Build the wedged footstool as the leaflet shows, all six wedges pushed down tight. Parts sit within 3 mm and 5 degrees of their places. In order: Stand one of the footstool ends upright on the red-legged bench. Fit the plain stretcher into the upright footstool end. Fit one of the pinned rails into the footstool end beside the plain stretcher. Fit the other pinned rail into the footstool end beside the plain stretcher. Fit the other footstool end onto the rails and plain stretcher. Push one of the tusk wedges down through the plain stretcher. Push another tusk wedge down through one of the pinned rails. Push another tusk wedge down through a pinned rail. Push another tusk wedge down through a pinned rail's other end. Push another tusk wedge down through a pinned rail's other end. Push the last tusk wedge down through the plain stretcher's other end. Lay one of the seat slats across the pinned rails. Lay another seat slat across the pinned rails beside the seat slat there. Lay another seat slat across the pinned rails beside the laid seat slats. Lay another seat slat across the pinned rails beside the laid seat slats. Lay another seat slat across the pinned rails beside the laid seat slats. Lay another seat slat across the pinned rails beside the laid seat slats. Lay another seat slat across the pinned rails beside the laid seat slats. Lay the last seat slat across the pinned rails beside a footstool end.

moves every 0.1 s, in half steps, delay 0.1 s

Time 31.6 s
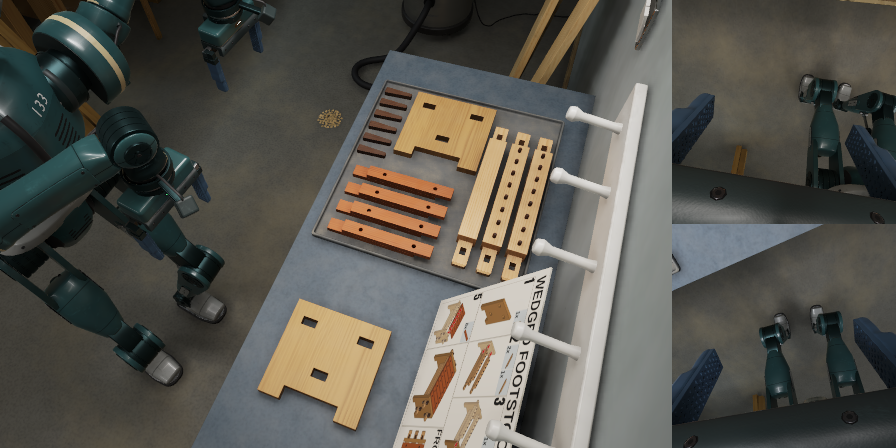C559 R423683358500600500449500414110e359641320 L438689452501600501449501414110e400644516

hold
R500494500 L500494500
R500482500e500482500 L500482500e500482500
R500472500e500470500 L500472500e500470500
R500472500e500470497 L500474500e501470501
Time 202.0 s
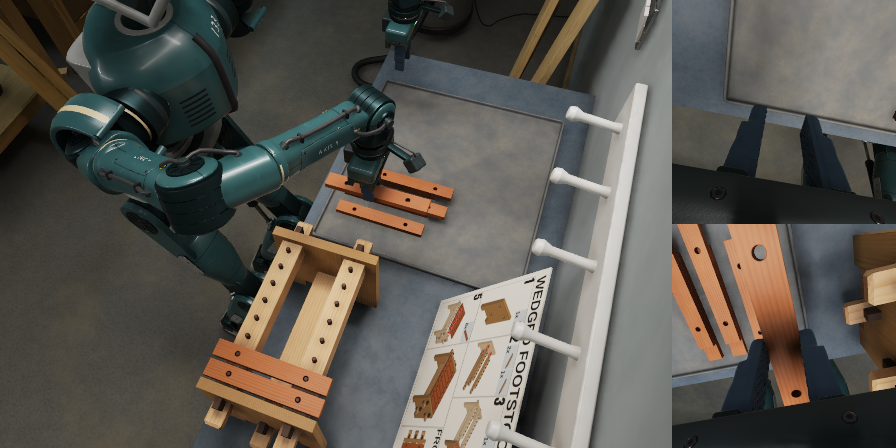C559 R497708387500600500463500407027e439640341 L520722487500600500462500408030e485674551

R445472410e423494436
R443488404e420506436
R444496403e417512441
R443500402e416516446
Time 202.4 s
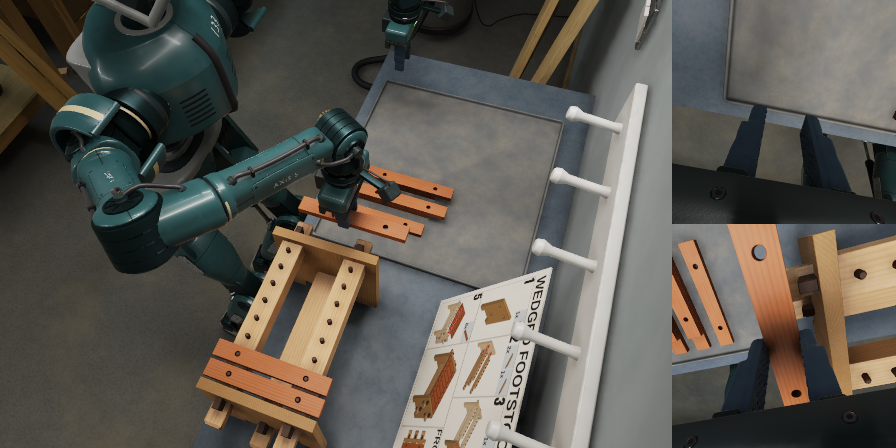C559 R485704368500600500463501407027e422640328 L520722487500600500462500408030e485674551

R444502403e416522451
R444500403e416526457
R444500403e418532464
R441500403499498501500e415532470
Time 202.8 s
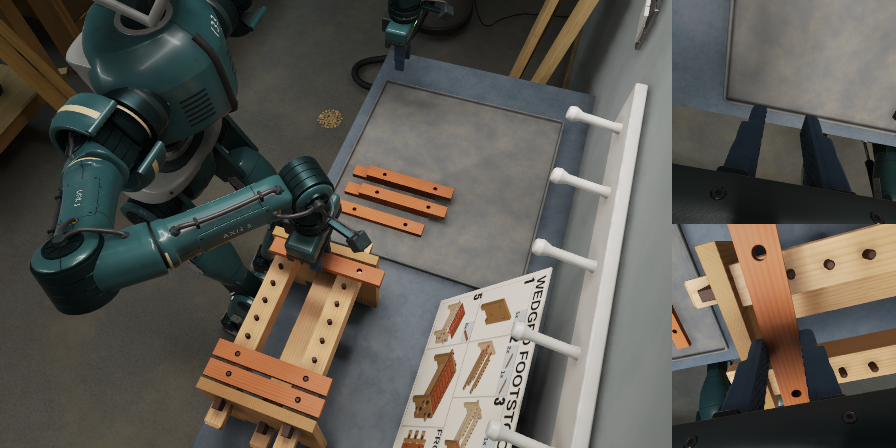C559 R473704347500600501463501407027e404646318 L520722487500600500462500408030e485674551

R441500403e419532477
R444500403e425534482
R447504406e432538486
R457516421e449532492
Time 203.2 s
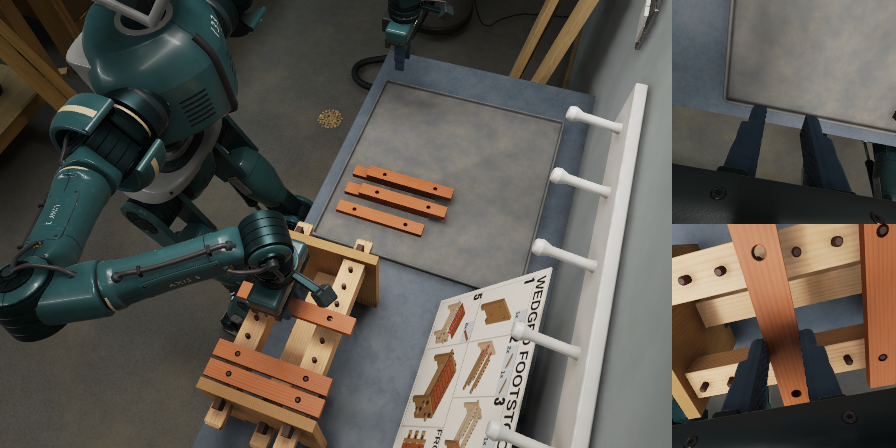C559 R462705327500600501464501407027e388654314 L520722487500600501462500408030e485674551

R467526439
R483520466
hold
hold
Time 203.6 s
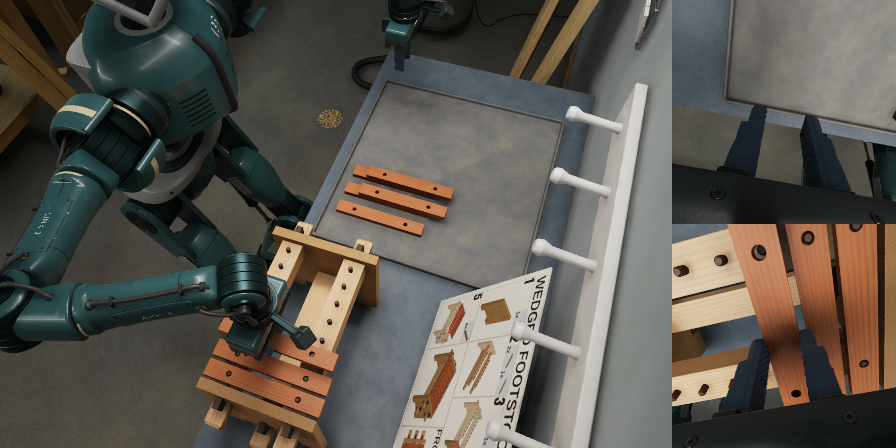C559 R457708319500600500464500407027e383658314 L520722487500600501462501408030e485674551

R501500501
R501502501
R503510500
R503518500
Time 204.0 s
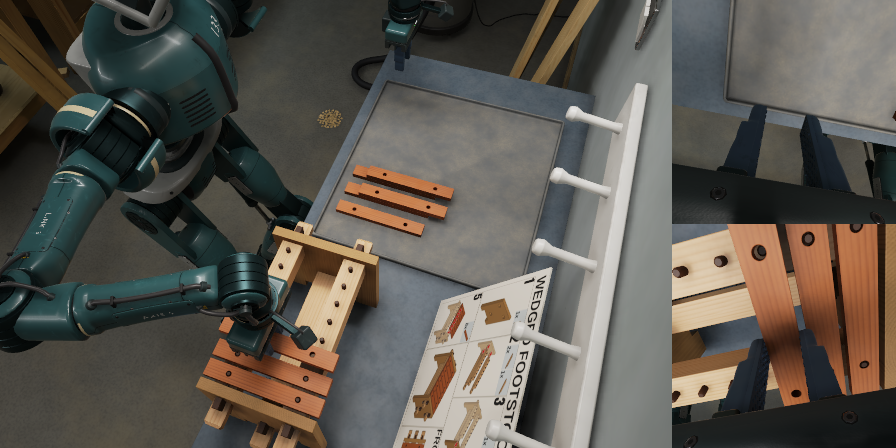C559 R457709319500600500464500407027e383658313 L520722487500600501462501408030e485674551

R501522499
R500520500
hold
R500506500501500501500
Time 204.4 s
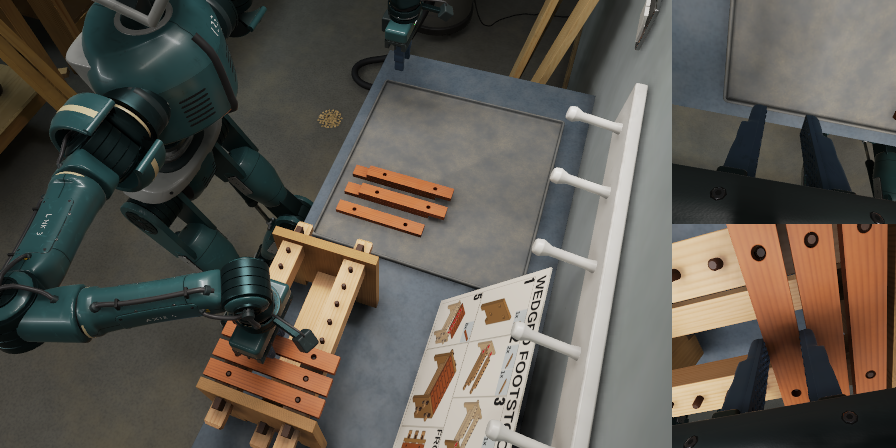C559 R457713319500600500464500407027e383659313 L520722487500600501462501408030e485674551

hold
hold
R500500500500500500510
R500500500500500500509
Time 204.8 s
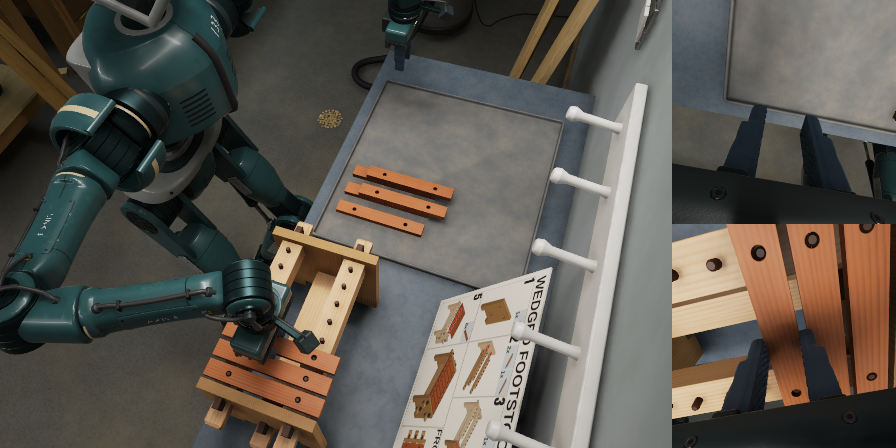C559 R457713319499600500464500407027e383659313 L520722487500600501462501408030e485674551

hold
hold
R504490510
R513468527
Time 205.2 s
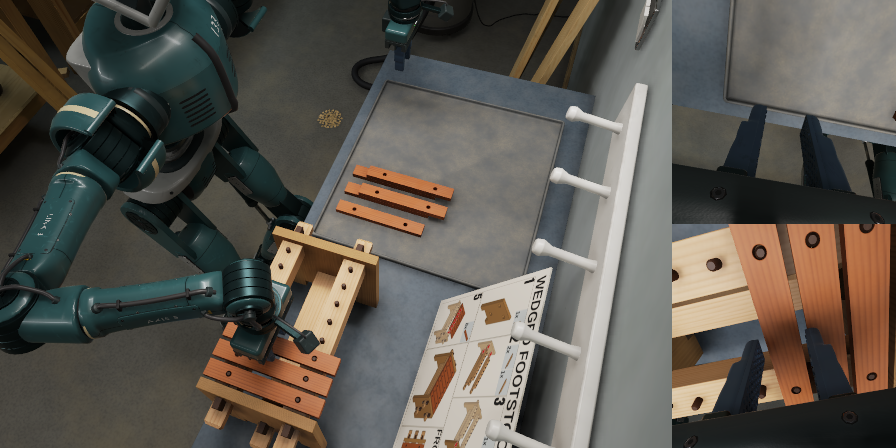C559 R458712320499600500464500407036e383658313 L520722487500600501462501408030e485674551

R526462553500500500506
R538478582e548464508
R545496600e564460512
R548500603e571462516
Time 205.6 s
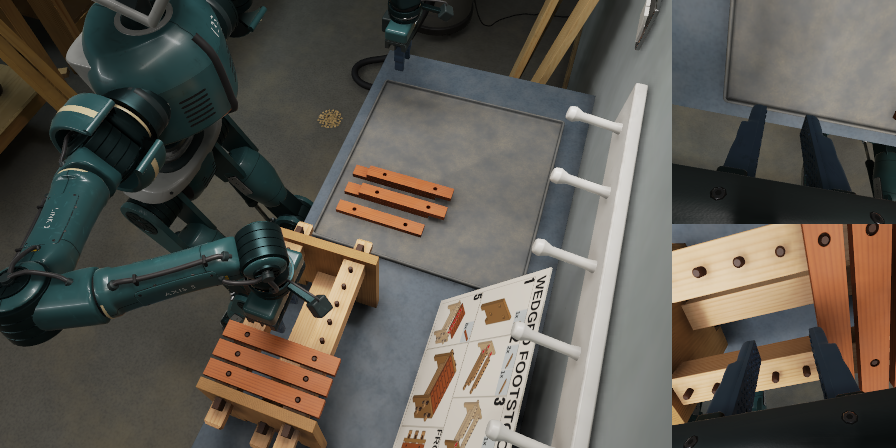C559 R465707335499600500464500407042e393651315 L520722487500600501462501408030e485674551

R546500604501502499500e574462522
R546498604
R546498604
R548500603
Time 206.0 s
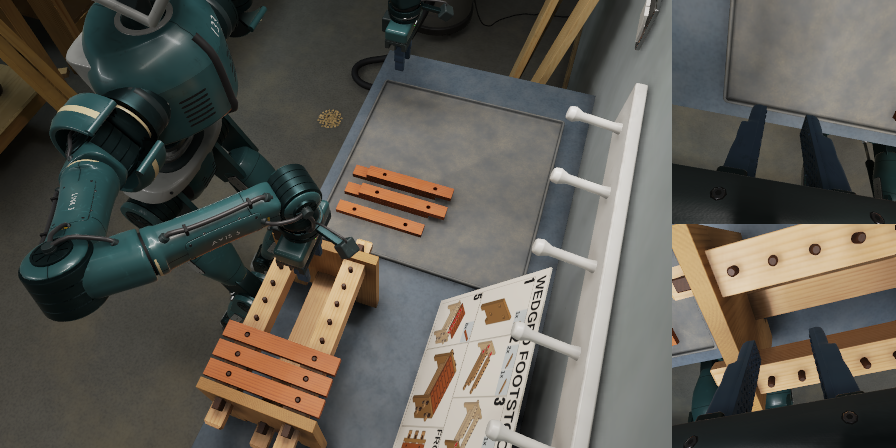C559 R474707357499600500463500407042e410644321 L520722487500600501462501408030e485674551

R548500603
R546500604500502500500e584474554
R546502604e581476560
R546506601e578486563
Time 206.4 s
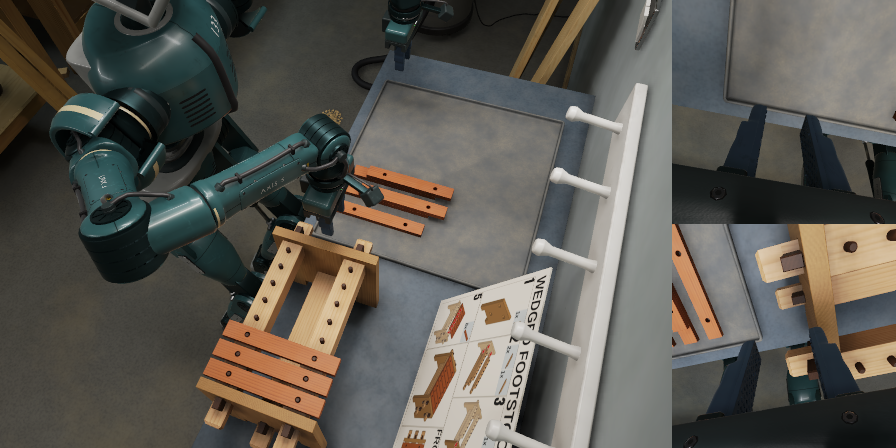C559 R483707376499600499462499407042e423641328 L520722487500600501462501408030e485674551

R545522597501500499500e574500562
R542546589e571512562
R536568575e566526553
R527588558501500499500e557540542
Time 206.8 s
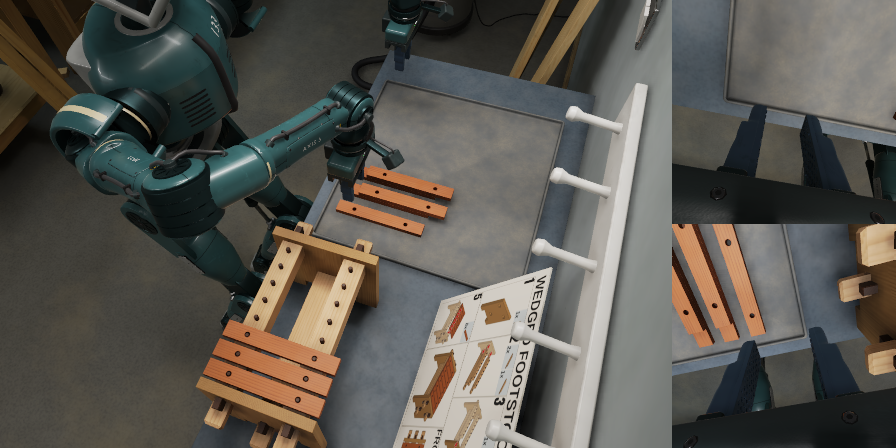C559 R493715397499600499462499408042e443641345 L520722487500600501462501408030e485674551

R522600544e548546536
R519606535
R516600530
R514590525
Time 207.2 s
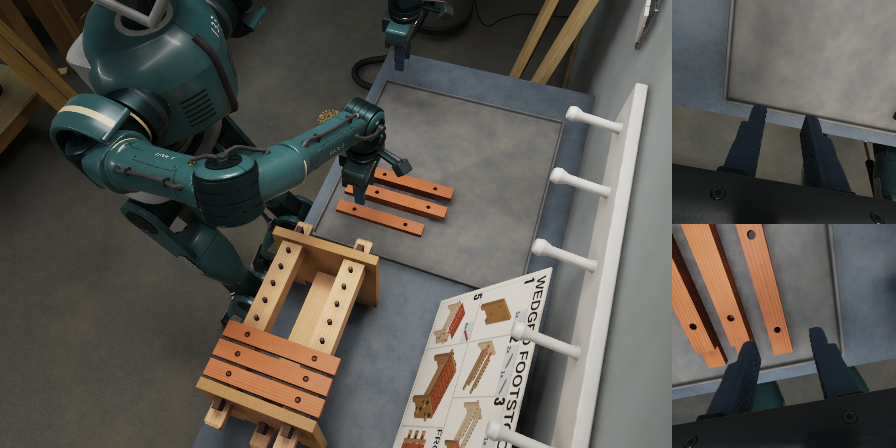C559 R497737406499600500462500408042e453652353 L520722487500600501462501408030e485675551

R509562517
R504528507
R501506501
hold
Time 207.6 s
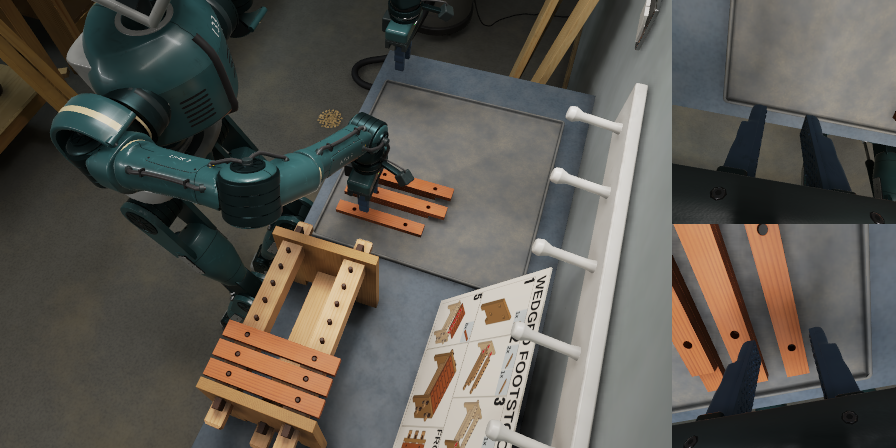C559 R498745408500600500462500408042e456658356 L520722487500600501462501408030e485675551

hold
R507522496
R515544490e510522510
R515554490e510528510
R514546494
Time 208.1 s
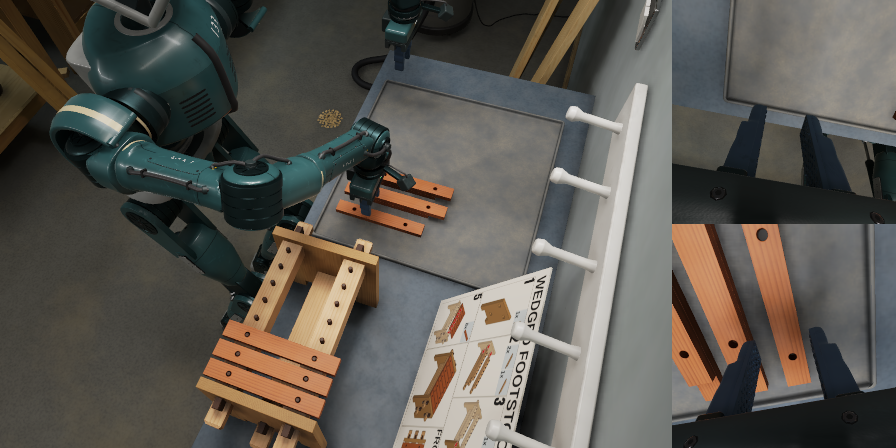C559 R500751407500600500462500408042e457661357 L520722487500600501462501408030e485674551

R506538497
R504530499501502499500
R501518499
hold
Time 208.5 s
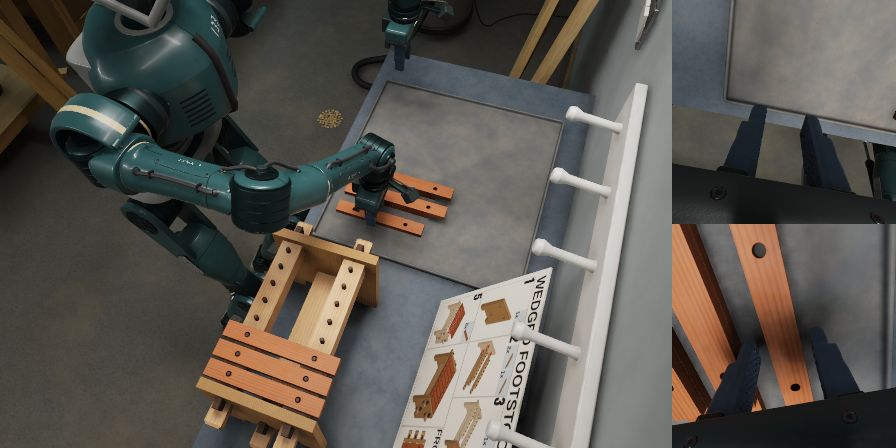C559 R502758406500600500461500408042e458666358 L520722487500600501462501408030e485674551

hold
R500500500499500499460
R500500500499500499460
R499500501500500500463
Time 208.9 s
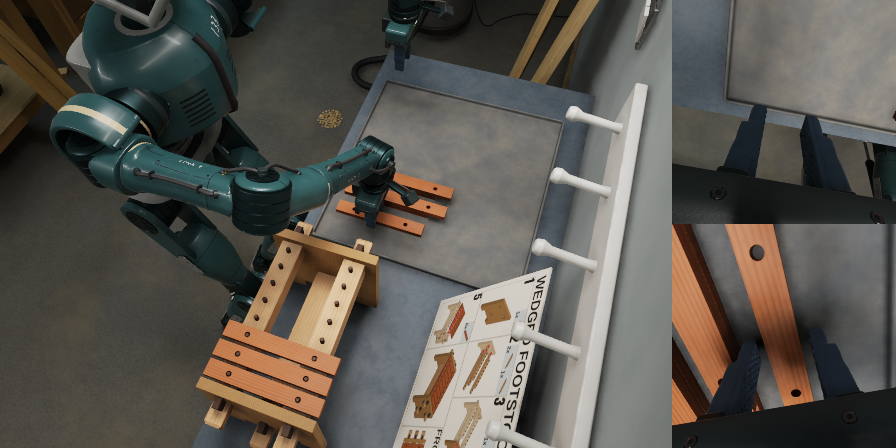C559 R502759406501600500461500408037e458666358 L520722487500600501462501408030e485674551

hold
hold
R500500500
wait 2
R499466499
R499432496
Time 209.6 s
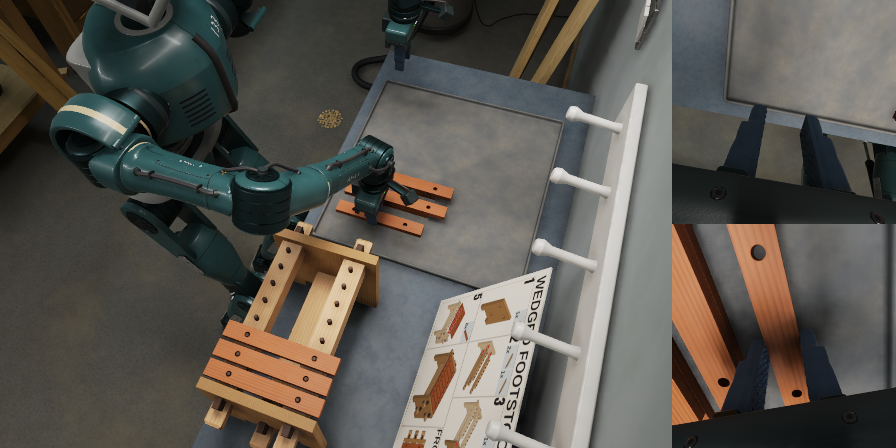C559 R501758406501600500461500408027e458665357 L520722487500600501462501408030e485674551

R494406489e479438479
R489400480499498501500
R486398475
R483398472
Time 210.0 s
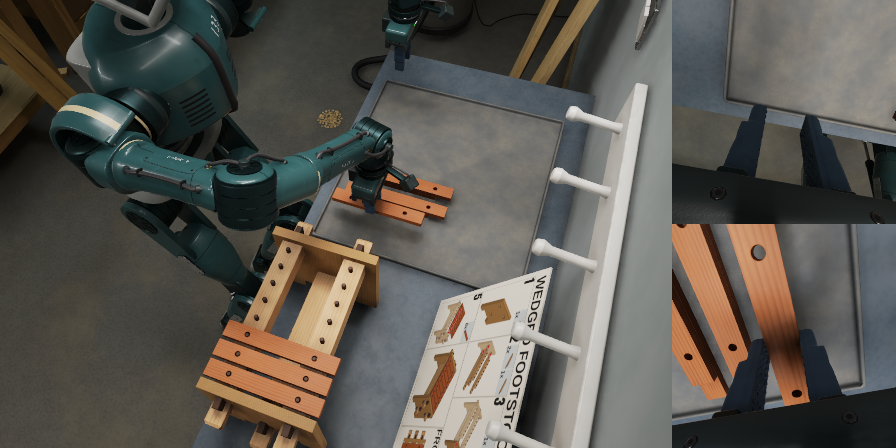C559 R500738403501600500462500408027e452652352 L520722487500600501462500408030e485674551

R483400472e459444471
R481400470
R477406461500498500500
R470416448
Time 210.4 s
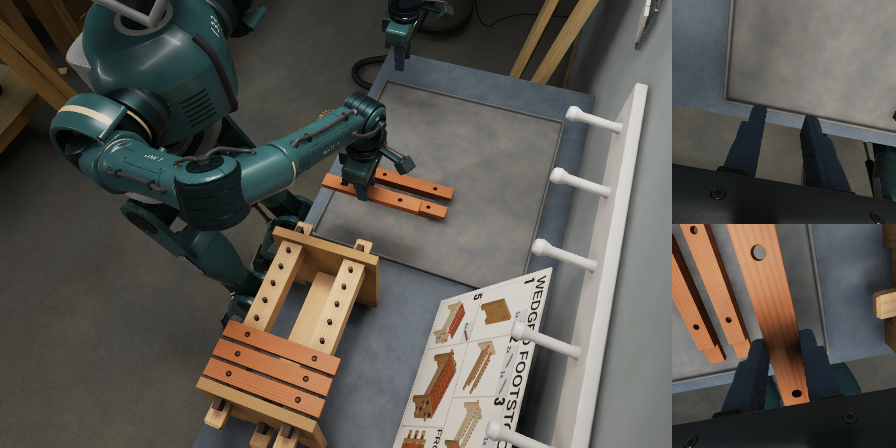C559 R496717397501600500462500408027e443642345 L520722487500600501462500408030e485674551

R461434431
R458452420e430480448
R455474408499500501500
R452490406
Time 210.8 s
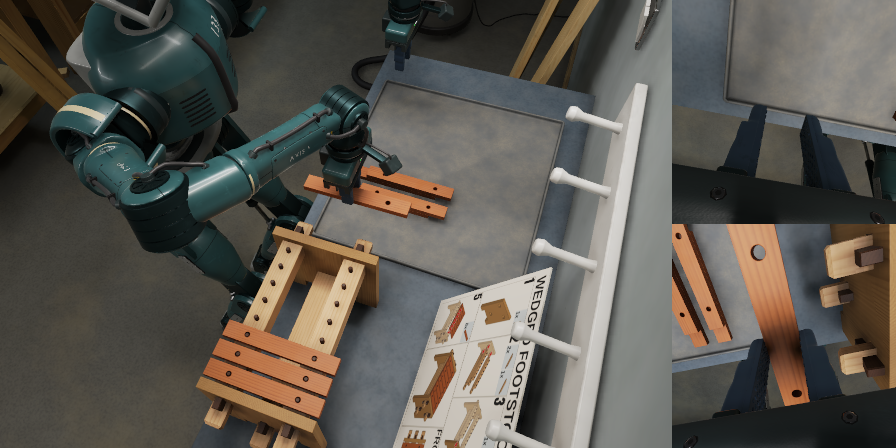C559 R488704382501600500463501407027e428638333 L520722487500600500462500408030e485674551

R451498404
R452500403e420520450
R452500406e420520458
R452500406499498501500e423524464
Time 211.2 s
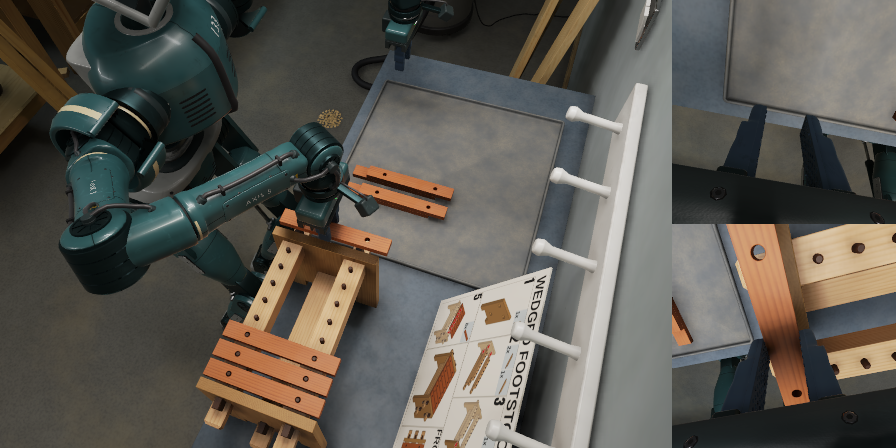C559 R479704364501600500463501407027e416642324 L520722487500600501462500408030e485674551

R451500404e420530467
R451502404e422534471
R452502406e425536477
R454502407e432534484
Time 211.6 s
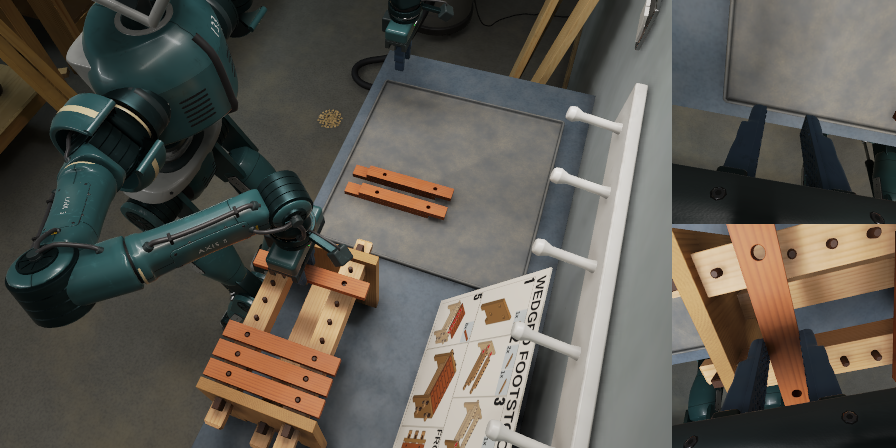C559 R467704342501600501464501407027e395650316 L520722487500600500462500408030e485674551

R461516423e446532489
R473526442e463528492
R487522470e482516496
hold
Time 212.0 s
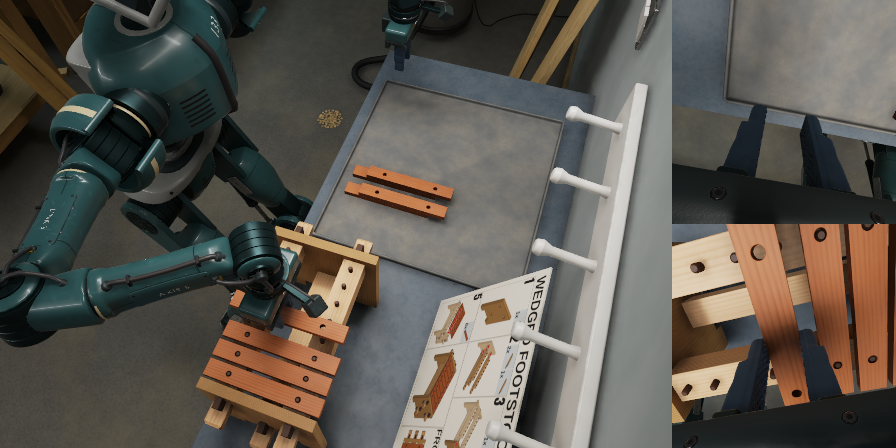C559 R460708327501600500464501407027e386655314 L520722487500600501462500408030e485674551

R501500499
hold
R500500500
R501508501499500499500
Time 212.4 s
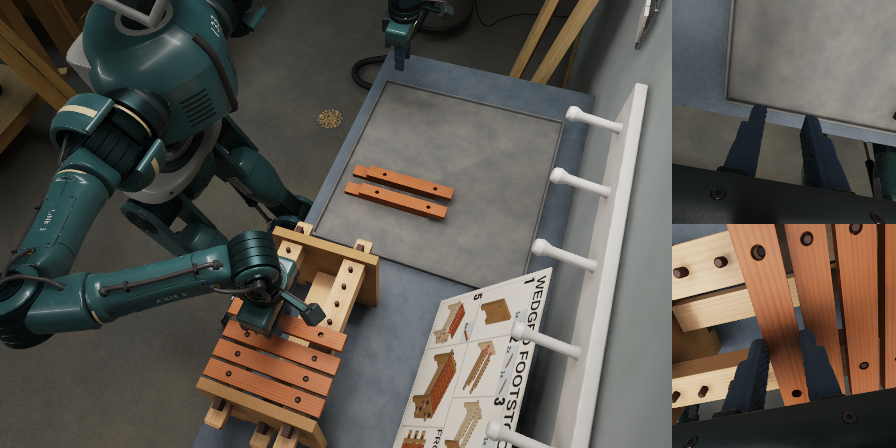C559 R460708327501600500464500407027e386655314 L520722487500600501462501408030e485674551

R501518501
R500520500
R499518499
R500510500
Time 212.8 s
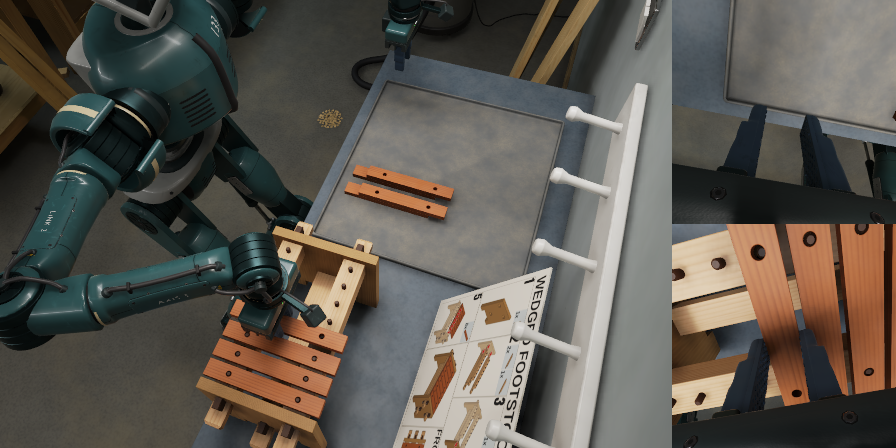C559 R460712327501600499464500407027e386657314 L520722487500600501462501408030e485674551

hold
hold
hold
R500500500500500500510
R500500500500500500509
